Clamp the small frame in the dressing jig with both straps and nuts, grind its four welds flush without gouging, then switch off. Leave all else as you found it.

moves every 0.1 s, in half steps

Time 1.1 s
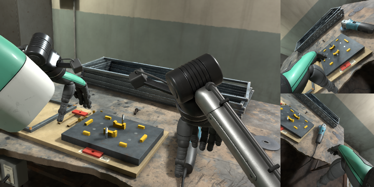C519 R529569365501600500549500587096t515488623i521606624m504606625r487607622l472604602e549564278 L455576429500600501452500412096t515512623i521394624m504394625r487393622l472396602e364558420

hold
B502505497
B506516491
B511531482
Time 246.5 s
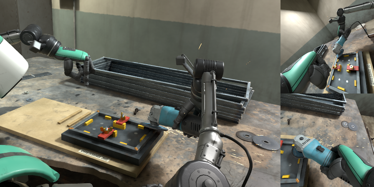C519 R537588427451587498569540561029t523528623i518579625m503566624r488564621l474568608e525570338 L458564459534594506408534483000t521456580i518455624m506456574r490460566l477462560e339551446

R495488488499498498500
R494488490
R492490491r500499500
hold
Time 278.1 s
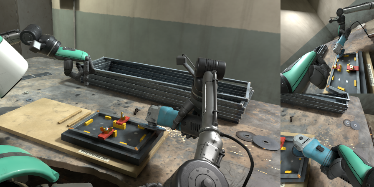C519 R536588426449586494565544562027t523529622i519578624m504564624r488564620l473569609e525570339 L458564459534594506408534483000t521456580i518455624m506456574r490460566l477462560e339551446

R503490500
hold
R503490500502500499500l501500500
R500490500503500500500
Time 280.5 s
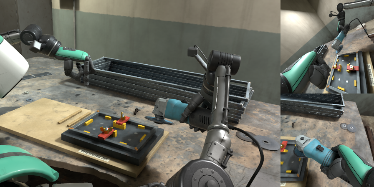C519 R541580424447585500565541565027t523529622i518579625m504565624r488564620l473568609e526568337 L458564459534594506408534483000t521456580i518455624m506456574r490460566l477462560e339551446

hold
hold
hold
R500486497507500502500
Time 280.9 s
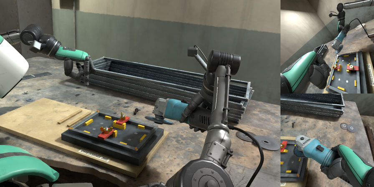C519 R541580424447585500565541565027t523529622i518579625m504565624r488564620l473568609e526568337 L458564459534594506408534483000t521456580i518455624m506456574r490460566l477462560e339551446

R497486490
R486486468t499534484l499499500e511504467
R472488442e516510442
R464488421t497534484e515516419
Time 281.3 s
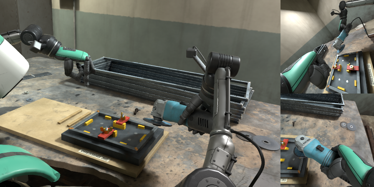C519 R538581418447585500565540565027t524529622i518579625m504565624r488564620l472568609e528570330 L458564459534594506408534483000t521456580i518455624m506456574r490460566l477462560e339551446

R459488412l500501500e511514412
R458488407e506510408
R458490407e500504408
R460490410e495498407
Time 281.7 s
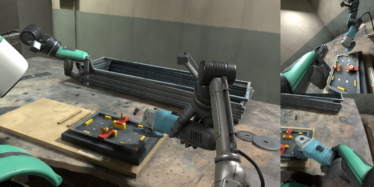C519 R530581400447585501565540565027t523529622i518579625m504565624r488564620l472569609e529573311 L458564459534594506408534483000t521456580i518455624m506456574r490460566l477462560e339551446

R463488416504498505500e490492414
R469488432e487490427
R478488453e488488449
R491488477e494492474
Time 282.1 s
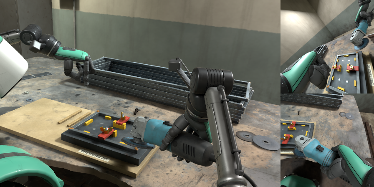C519 R523581387447585500564540565027t523529622i518579625m504565624r488564620l472569609e527571297 L458564459534594506408534483000t521456580i518455624m506456574r490460566l477462560e339551446

Re498496491
hold
hold
hold
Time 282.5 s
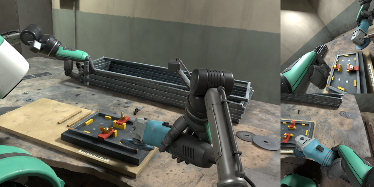C519 R523581386446584500564541565027t523529622i518579625m504565624r488564620l472569609e527571296 L458564459534594506408534483000t521456580i518455624m506456574r490460566l477462560e339551446

hold
hold
hold
R502488499
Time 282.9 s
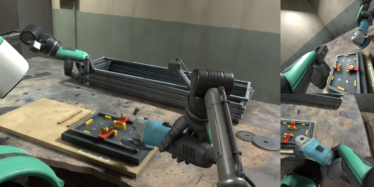C519 R523581386446584500564541565027t523529622i518579625m504565624r488564620l472569609e527571296 L458564459534594506408534483000t521456580i518455624m506456574r490460566l477462560e339551446

hold
hold
R499488498
hold
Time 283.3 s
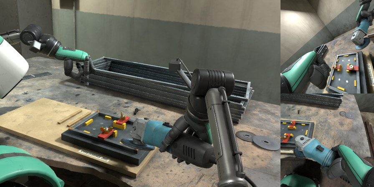C519 R523581386446584500564541565027t523529622i518579625m504565624r488564620l472569609e527571296 L458564459534594506408534483000t521456580i518455624m506456574r490460566l477462560e339551446

hold
hold
hold
hold
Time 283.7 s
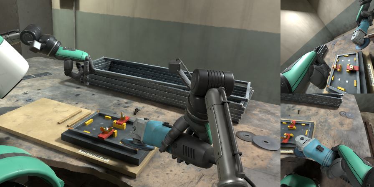C519 R523581386446584500564541565027t523529622i518579625m504565624r488564620l472569609e527571296 L458564459534594506408534483000t521456580i518455624m506456574r490460566l477462560e339551446

hold
hold
hold
hold
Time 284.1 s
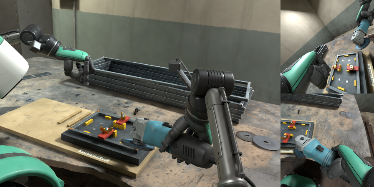C519 R523581386446584500564541565027t523529622i518579625m504565624r488564620l472569609e527571296 L458564459534594506408534483000t521456580i518455624m506456574r490460566l477462560e339551446

hold
hold
hold
hold
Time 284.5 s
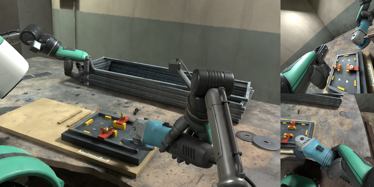C519 R523581386446584500564541565027t523529622i518579625m504565624r488564620l472569609e527571296 L458564459534594506408534483000t521456580i518455624m506456574r490460566l477462560e339551446

hold
hold
hold
hold
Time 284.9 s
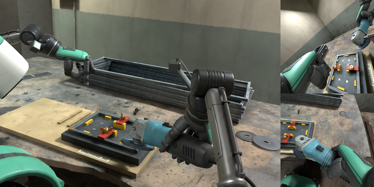C519 R523581386446584500564541565027t523529622i518579625m504565624r488564620l472569609e527571296 L458564459534594506408534483000t521456580i518455624m506456574r490460566l477462560e339551446

hold
hold
hold
hold
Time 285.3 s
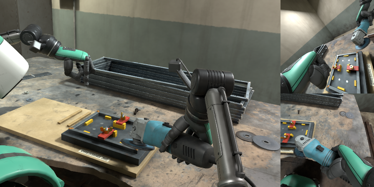C519 R523581386446584500564541565027t523529622i518579625m504565624r488564620l472569609e527571296 L458564459534594506408534483000t521456580i518455624m506456574r490460566l477462560e339551446

hold
hold
hold
hold
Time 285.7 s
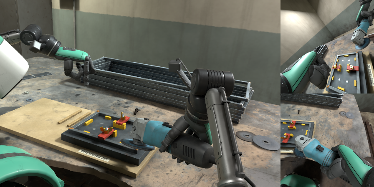C519 R523581386446584500564541565027t523529622i518579625m504565624r488564620l472569609e527571296 L458564459534594506408534483000t521456580i518455624m506456574r490460566l477462560e339551446

hold
hold
hold
hold
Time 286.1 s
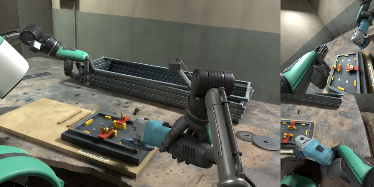C519 R523581386446584500564541565027t523529622i518579625m504565624r488564620l472569609e527571296 L458564459534594506408534483000t521456580i518455624m506456574r490460566l477462560e339551446

hold
hold
hold
hold
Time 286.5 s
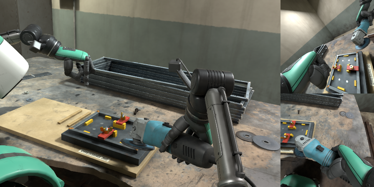C519 R523581386446584500564541565027t523529622i518579625m504565624r488564620l472569609e527571296 L458564459534594506408534483000t521456580i518455624m506456574r490460566l477462560e339551446

hold
hold
hold
hold
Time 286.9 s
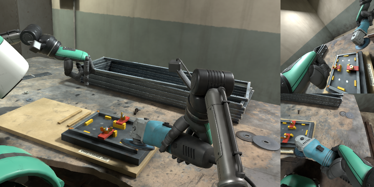C519 R523581386446584500564541565027t523529622i518579625m504565624r488564620l472569609e527571296 L458564459534594506408534483000t521456580i518455624m506456574r490460566l477462560e339551446

hold
hold
hold
hold
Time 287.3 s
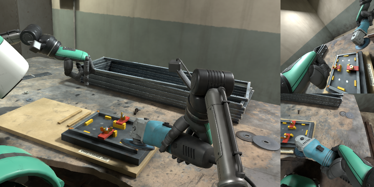C519 R523581386446584500564541565027t523529622i518579625m504565624r488564620l472569609e527571296 L458564459534594506408534483000t521456580i518455624m506456574r490460566l477462560e339551446

hold
hold
hold
hold
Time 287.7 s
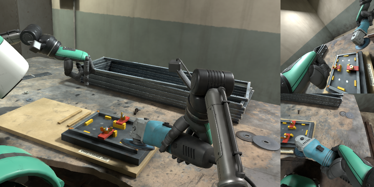C519 R523581386446584500564541565027t523529622i518579625m504565624r488564620l472569609e527571296 L458564459534594506408534483000t521456580i518455624m506456574r490460566l477462560e339551446

hold
hold
hold
hold
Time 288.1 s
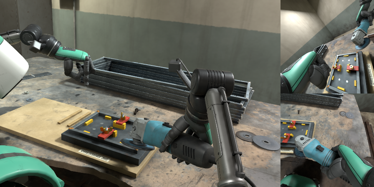C519 R523581386446584500564541565027t523529622i518579625m504565624r488564620l472569609e527571296 L458564459534594506408534483000t521456580i518455624m506456574r490460566l477462560e339551446

hold
hold
hold
hold
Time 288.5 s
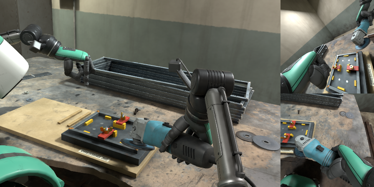C519 R523581386446584500564541565027t523529622i518579625m504565624r488564620l472569609e527571296 L458564459534594506408534483000t521456580i518455624m506456574r490460566l477462560e339551446

hold
hold
hold
hold
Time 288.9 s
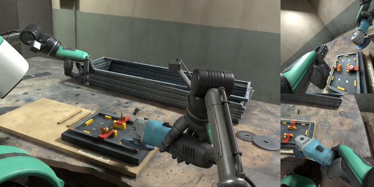C519 R523581386446584500564541565027t523529622i518579625m504565624r488564620l472569609e527571296 L458564459534594506408534483000t521456580i518455624m506456574r490460566l477462560e339551446

hold
hold
hold
hold
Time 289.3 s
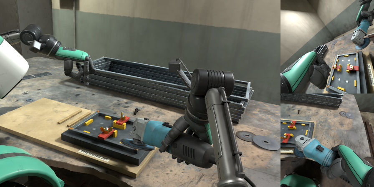C519 R523581386446584500564541565027t523529622i518579625m504565624r488564620l472569609e527571296 L458564459534594506408534483000t521456580i518455624m506456574r490460566l477462560e339551446

hold
hold
hold
R484500506504500499500
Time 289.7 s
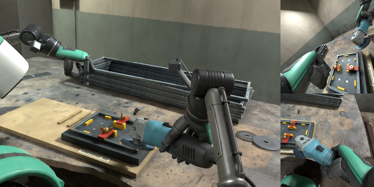C519 R523581386446584500564541565027t523529622i518579625m504565624r488564620l472569609e527571296 L458564459534594506408534483000t521456580i518455624m506456574r490460566l477462560e339551446

R471510512503498497500
R472514511
R487508506
R497502500
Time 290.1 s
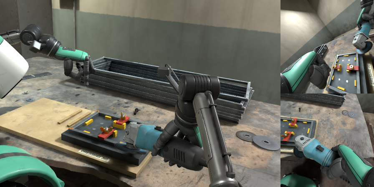C519 R519585388448585498564540565027t523529622i518579625m504565624r488564620l472569609e527572296 L458564459534594506408534483000t521456580i518455624m506456574r490460566l477462560e339551446

R500496497
R500494497
R500492500503500500500
R500492500502500499500
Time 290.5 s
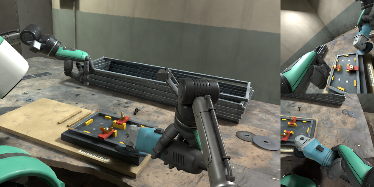C519 R519587388448585498564541565027t523529622i518579625m504565624r488564620l472569609e527573296 L458564459534594506408534483000t521456580i518455624m506456574r490460566l477462560e339551446

R502490499499500498500
R500490497499500498500
R500490497499500498500
R502490499496500498500l501499500
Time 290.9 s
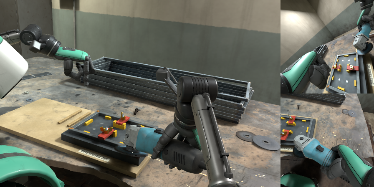C519 R519587388449586496565541564027t522529622i518578625m504565624r488564620l472569609e527573298 L458564459534594506408534483000t521456580i518455624m506456574r490460566l477462560e339551446

R502490499495500497500
R502492499496500498500
R500494497496500498500
hold
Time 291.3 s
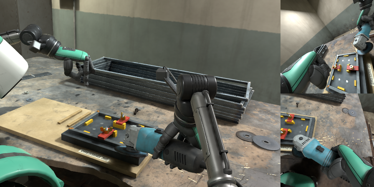C519 R519587388450586493565543563027t522529622i519578624m504565624r488564620l472569609e527573300 L458564459534594506408534483000t521456580i518455624m506456574r490460566l477462560e339551446

R500492497
R500492494
hold
Rt500535484l501498500
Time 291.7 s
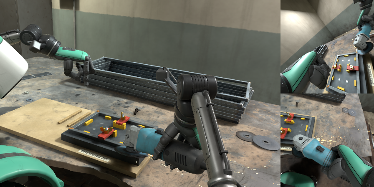C519 R519587387450586493565543563027t522529622i519578624m504565624r488564620l472569609e527573299 L458564459534594506408534483000t521456580i518455624m506456574r490460566l477462560e339551446

hold
hold
hold
hold
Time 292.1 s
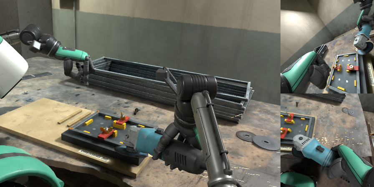C519 R519587387450586493565543563027t522529622i519578624m504565624r488564620l472569609e527573299 L458564459534594506408534483000t521456580i518455624m506456574r490460566l477462560e339551446

hold
hold
hold
Rt501535484
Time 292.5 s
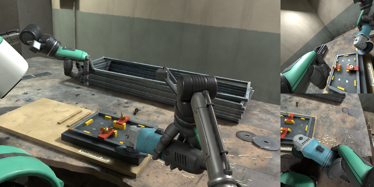C519 R519587387450586493565543563027t522529622i519578624m504565624r488564620l472569609e527573299 L458564459534594506408534483000t521456580i518455624m506456574r490460566l477462560e339551446

hold
R500492500
hold
R500492503
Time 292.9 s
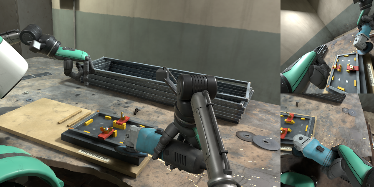C519 R519587388450586493565543563027t522529622i519578624m504565624r488564620l472569609e527573299 L458564459534594506408534483000t521456580i518455624m506456574r490460566l477462560e339551446

R498490504
R497490505
R498492504
R498492504
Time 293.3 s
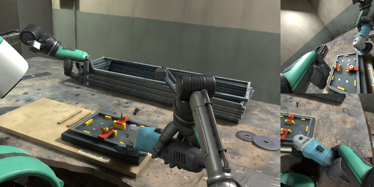C519 R519587389450586493565543563027t522529622i519578624m504565624r488564620l472569609e528573301 L458564459534594506408534483000t521456580i518455624m506456574r490460566l477462560e339551446

hold
hold
R499494498t502535484l501499500
hold
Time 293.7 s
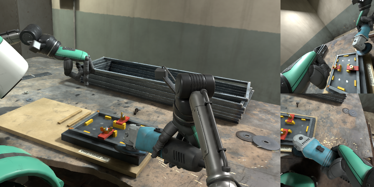C519 R519587389450586493565543563027t523529622i519578624m504565624r488564620l472569609e528573301 L458564459534594506408534483000t521456580i518455624m506456574r490460566l477462560e339551446

R500494500497500497500
R502492499
R500492497496502498500
R500492497
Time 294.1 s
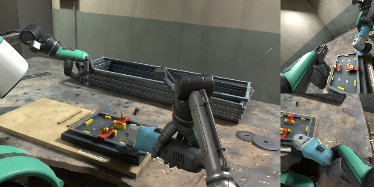C519 R519587389450586492565543562027t523529622i519578624m505565624r488564620l472569609e528573302 L458564459534594506408534483000t521456580i518455624m506456574r490460566l477462560e339551446

hold
hold
R499492498497500497500
R500492497
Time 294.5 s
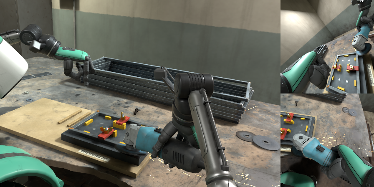C519 R519587389450586491565544562027t523529622i519578624m505565624r488564620l472569609e528573302 L458564459534594506408534483000t521456580i518455624m506456574r490460566l477462560e339551446

hold
R502492496
R500492494
R502492493
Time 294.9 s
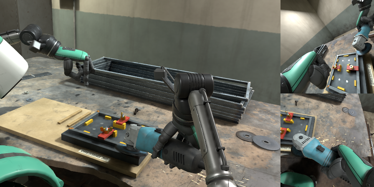C519 R519587389451587491566544562027t523529622i519578624m505565624r488564620l472569609e528573302 L458564459534594506408534483000t521456580i518455624m506456574r490460566l477462560e339551446

R502492493
R502492493
hold
hold
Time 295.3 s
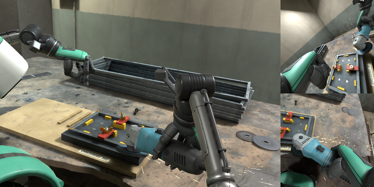C519 R519587388451587491566544562027t523529622i519578624m505565624r488564620l472569609e528573301 L458564459534594506408534483000t521456580i518455624m506456574r490460566l477462560e339551446

hold
hold
hold
hold
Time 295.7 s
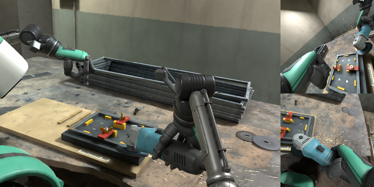C519 R519587388451587491566544562027t523529622i519578624m505565624r488564620l472569609e528573301 L458564459534594506408534483000t521456580i518455624m506456574r490460566l477462560e339551446

hold
hold
Rt502535484l502498500
hold
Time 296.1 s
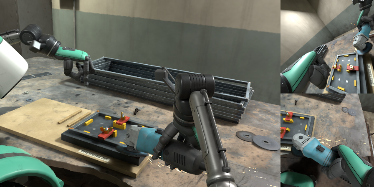C519 R519587388451587491566544562027t523529622i519578624m505565624r488564620l473569609e528573301 L458564459534594506408534483000t521456580i518455624m506456574r490460566l477462560e339551446

hold
R499492498
hold
R496492501
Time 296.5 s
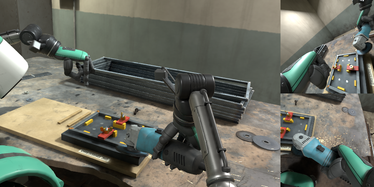C519 R519587388451587491566544562027t524529622i519578624m505564624r488564620l473568609e528573301 L458564459534594506408534483000t521456580i518455624m506456574r490460566l477462560e339551446

hold
R497492503
R498492504
hold
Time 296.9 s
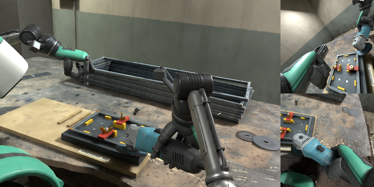C519 R519587389451587491566544562027t524529622i519578624m505564624r488564620l473568609e528573302 L458564459534594506408534483000t521456580i518455624m506456574r490460566l477462560e339551446

R498492501
hold
hold
hold
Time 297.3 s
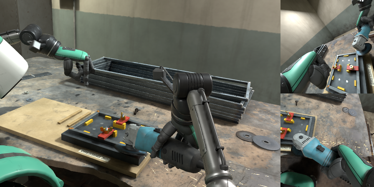C519 R518587389451587491566544562027t524529622i519578624m505564624r488564620l473568609e528573302 L458564459534594506408534483000t521456580i518455624m506456574r490460566l477462560e339551446

hold
hold
hold
hold
